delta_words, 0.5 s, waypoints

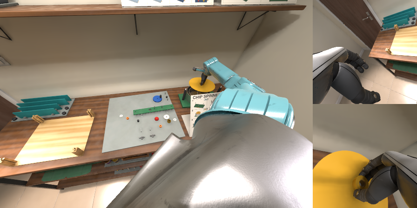R 365 495 684, 0 100 -1, 52 1 85, 27, tips 15 25 124, 23 67 125, 6 66 125. L -558 240 -122, 0 100 0, 89 0 -45, 60, tips 15 -9 125, 23 -84 126, 7 -85 126. Base. Head -49 48. Camera 703, 0 74 67, 100 0 0

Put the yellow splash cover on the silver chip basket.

R left 2 down 19 tipaway 2 tipleft 1 close 15t502519495i499490497m500490497 L right 0 open 1t500500500i500500500m500500500 B500500500
